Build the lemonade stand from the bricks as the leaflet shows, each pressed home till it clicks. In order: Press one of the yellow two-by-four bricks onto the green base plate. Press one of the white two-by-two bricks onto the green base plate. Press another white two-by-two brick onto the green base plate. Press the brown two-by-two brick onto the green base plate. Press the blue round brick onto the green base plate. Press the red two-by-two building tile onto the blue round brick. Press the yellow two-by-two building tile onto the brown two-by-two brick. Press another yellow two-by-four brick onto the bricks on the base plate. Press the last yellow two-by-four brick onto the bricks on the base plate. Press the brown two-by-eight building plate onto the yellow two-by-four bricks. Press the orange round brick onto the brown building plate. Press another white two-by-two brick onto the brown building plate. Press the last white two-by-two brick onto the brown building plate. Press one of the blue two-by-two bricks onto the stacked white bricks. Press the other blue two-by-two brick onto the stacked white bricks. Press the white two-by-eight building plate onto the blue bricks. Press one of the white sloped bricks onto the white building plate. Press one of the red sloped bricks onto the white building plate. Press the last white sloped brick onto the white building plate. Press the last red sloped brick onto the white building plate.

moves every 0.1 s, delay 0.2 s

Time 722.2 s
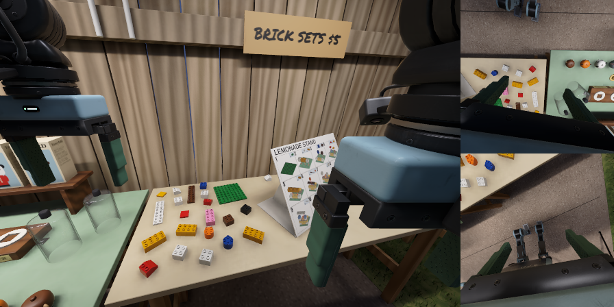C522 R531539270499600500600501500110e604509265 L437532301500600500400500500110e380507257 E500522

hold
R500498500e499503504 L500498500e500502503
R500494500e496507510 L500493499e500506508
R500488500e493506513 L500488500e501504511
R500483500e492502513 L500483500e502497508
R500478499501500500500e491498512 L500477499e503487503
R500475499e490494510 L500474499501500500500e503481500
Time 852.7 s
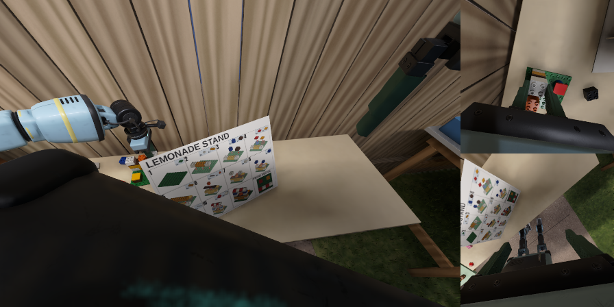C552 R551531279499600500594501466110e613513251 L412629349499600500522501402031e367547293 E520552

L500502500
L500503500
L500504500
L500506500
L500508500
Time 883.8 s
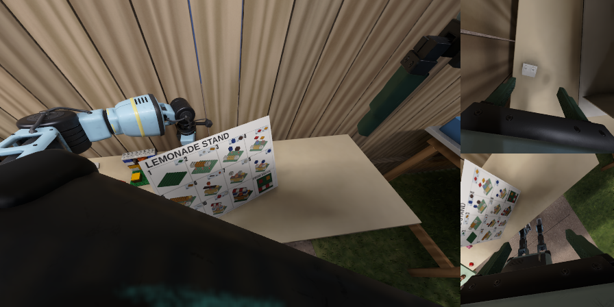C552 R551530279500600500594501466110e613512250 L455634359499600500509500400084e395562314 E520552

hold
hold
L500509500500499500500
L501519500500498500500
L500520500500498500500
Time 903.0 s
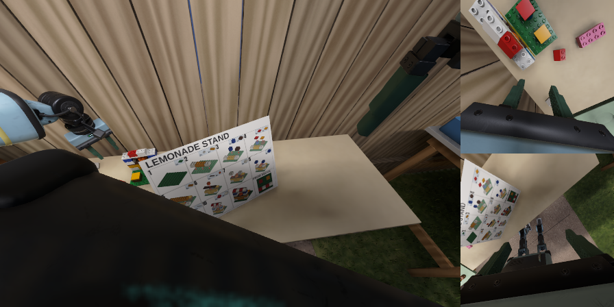C552 R551530279499600500594501466110e613513250 L373618343498600501433500426050e355538273 E520552

L469517500500522500500e499505500
L464519500500513500500
L460521501
L461522502
L464519505500500500500
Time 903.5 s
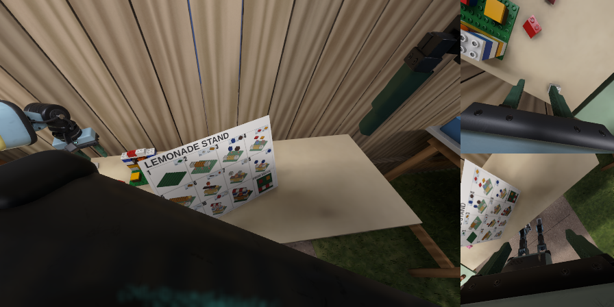C552 R551530279499600500594501466110e613512250 L356626343499600500410499457050e355539273 E520552

L472516505
L481511505
L490505502
L497501500
L499500500
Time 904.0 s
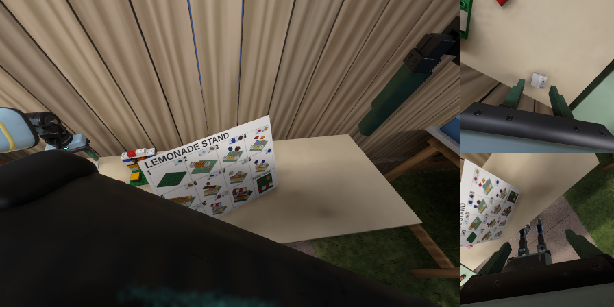C552 R551530279499600500594501466110e613512250 L340635345499600500410499457050e358544279 E520552

hold
L500502500
L500511500
L500521500
L500522500
L500517500
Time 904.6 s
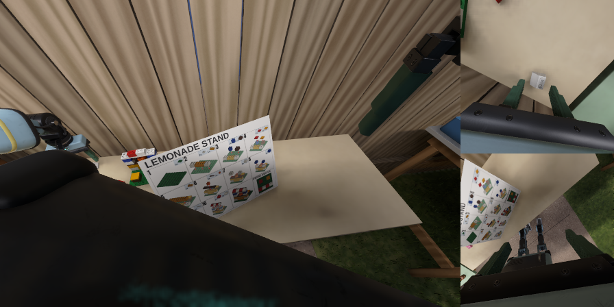C552 R551530279499600500594501466110e613512250 L340637345499600500410499457050e359545280 E520552

L500511500
L500506500e503501505
hold
hold
hold
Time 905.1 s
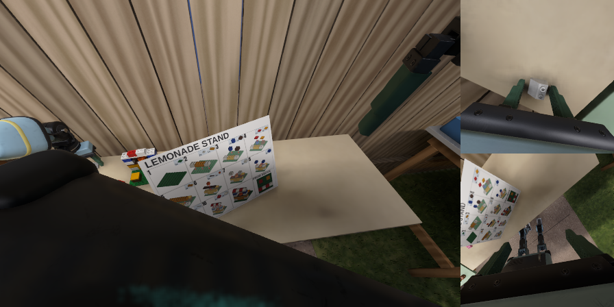C552 R551530279499600500594501466110e613512250 L340645345499600500410499457050e361549284 E520552

L500501500500500500460
L500501500500500500460
L500501500500500500460
L500501500500500500469
hold
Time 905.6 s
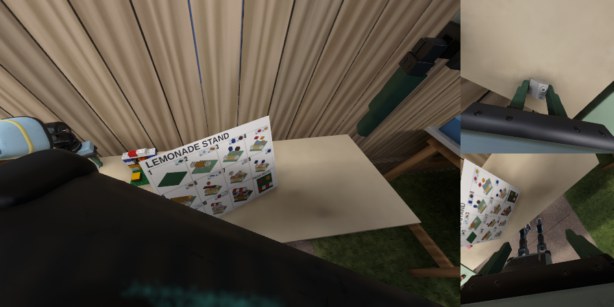C552 R551531279499600500594501466110e613513251 L340646345499600500410499457031e361549284 E520552

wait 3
L503490498500497500500
L507478496500492500500
L519472491500482500500
L532472486500473500500
L540472488500469500500
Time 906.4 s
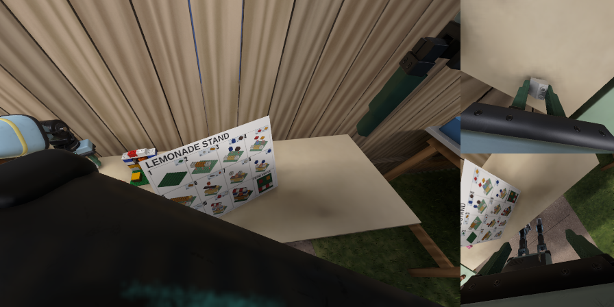C552 R551531279499600500594501466110e613513250 L341641344499600500412499452031e359546281 E520552

L543472494500469499500
L545472498499468499500
L545473499499468499500
L545473502500468500500
L543474505500469500500
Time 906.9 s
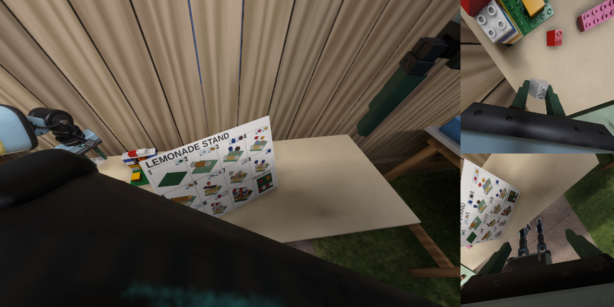C552 R551531279499600500594501466110e613513251 L363626340499600500451499413031e355538271 E520552

L537478508500468499500
L530485509500469499500
L522496507500477500500
L514503504500485500500
L507504502500492500500
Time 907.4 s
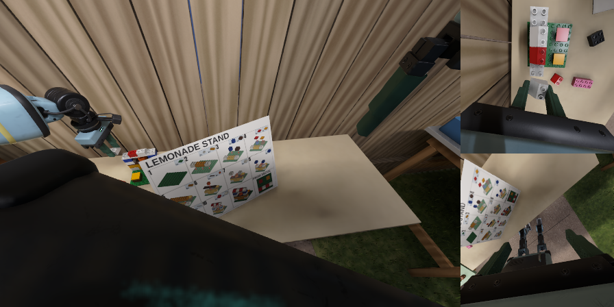C552 R551531279499600500594501466110e613513250 L384614343499600500508500400031e356539274 E520552

hold
hold
hold
hold
L500507500500501500500
L500513500
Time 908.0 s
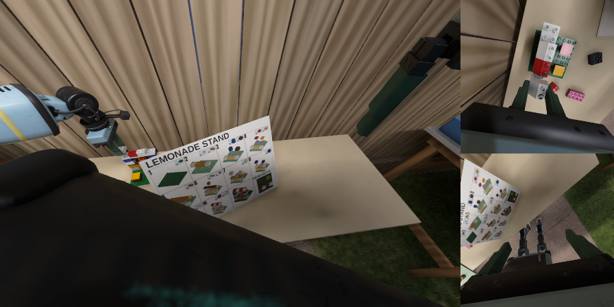C552 R551531279499600500594501466110e613513250 L388614344499600501523501403031e357540277 E520552

L500514500500501500500
L501511501
L501507501
L501504500
L500503499
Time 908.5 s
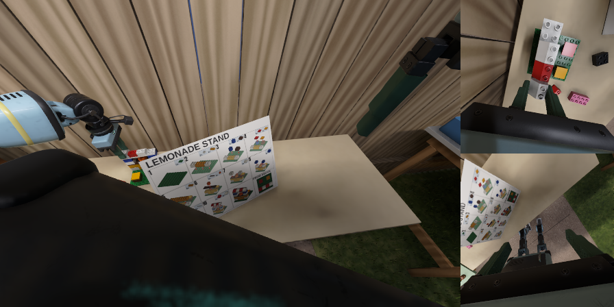C552 R551531279499600500594501466110e613513250 L388620344499600500521501402031e358541278 E520552

L500504499
L500504500
L500506500
L500508500
L500509500
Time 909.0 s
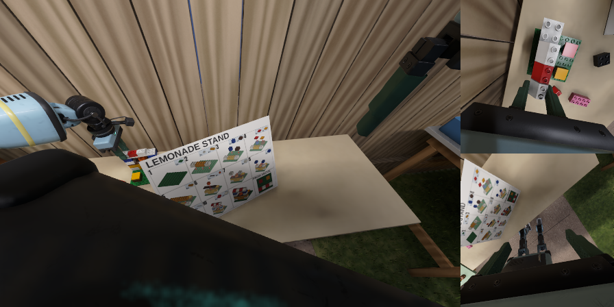C552 R551531279499600500594501466110e613513251 L388621345499600501521501402031e358542279 E520552

L500508500
hold
L500503500
L500497500
L500496500
hold
